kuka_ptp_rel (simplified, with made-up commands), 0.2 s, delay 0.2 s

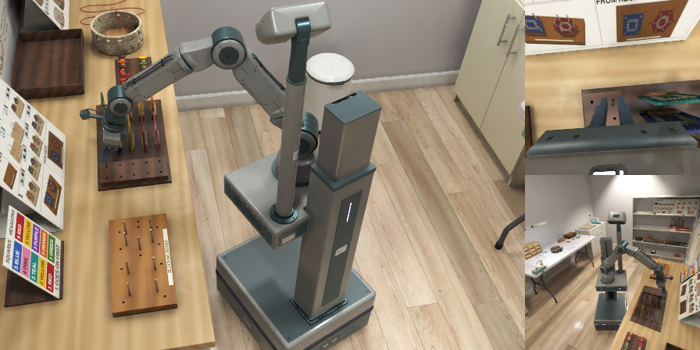R joints -51 31 13 92 -9 38 0, 357 541 79, 14 31 -94, 92 -39 0, 18. Torso joints 389. Base. Camera -1066 977 1458, 56 -42 -71, -56 -82 4

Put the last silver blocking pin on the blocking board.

PTP_REL {A1 0.00, A2 0.04, A3 0.00, A4 -0.05, A5 0.00, A6 0.02, A7 0.00}
GRIP(0.4)
